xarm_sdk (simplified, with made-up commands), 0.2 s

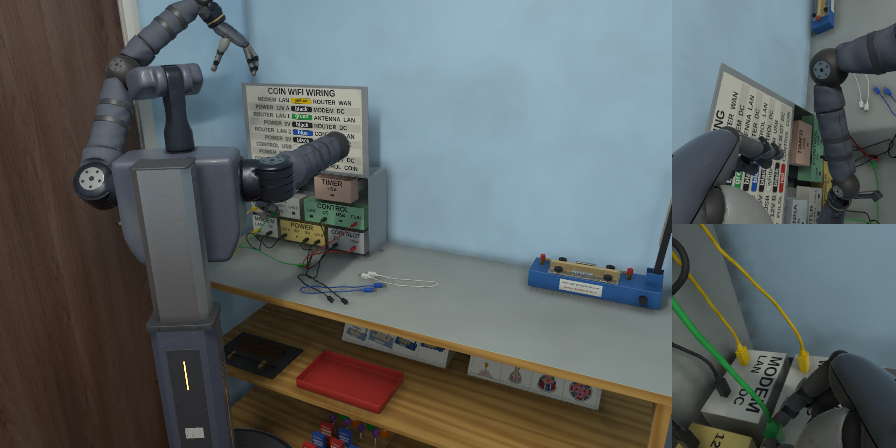R 679 -154 900, 61 -36 -71, 51 86 0, 4, tips 17 33 124, 16 59 126, 7 46 62, -10 43 56, -22 42 51. L 423 -93 1450, 15 16 -97, -13 98 15, 96, tips 15 12 123, 21 -106 124, 4 -106 125, -13 -107 122, -28 -104 102. Base. Camera -1350 -373 1599, 94 -1 -35, -2 -100 -3
right.set_servo_cartesian([678.8, -153.5, 900.5, 179.7, 45.2, 149.4])
right.set_gripper_position(35)
right.move_thumb(16.8, 33.2, 124.1)
right.move_index(15.6, 58.9, 125.6)
right.move_middle(6.6, 45.6, 61.9)
right.move_ring(-10.1, 43.0, 55.8)
right.move_little(-21.8, 42.0, 51.1)
left.set_servo_cartesian([423.1, -92.9, 1450.3, 171.5, 9.9, -174.1])
left.set_gripper_position(850)
left.move_thumb(15.1, 12.0, 123.1)
left.move_index(21.1, -105.7, 124.2)
left.move_middle(4.0, -106.2, 125.3)
left.move_ring(-12.5, -106.9, 121.6)
left.move_little(-28.1, -104.4, 102.2)
base.move(0.0, 0.0, 0.0)

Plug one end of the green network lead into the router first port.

right.set_servo_cartesian([685.6, -158.5, 899.3, 179.7, 45.2, 149.4])
right.set_gripper_position(0)
right.move_thumb(16.8, 45.2, 120.1)
right.move_index(17.2, 46.3, 121.4)
right.move_middle(6.6, 45.6, 62.8)
right.move_ring(-10.2, 43.3, 55.6)
right.move_little(-21.2, 41.2, 52.0)
left.set_servo_cartesian([423.2, -93.2, 1450.2, 171.5, 9.9, -174.1])
left.move_thumb(15.0, 12.0, 123.1)
left.move_index(21.1, -105.6, 124.2)
base.move(0.1, 0.0, 0.0)
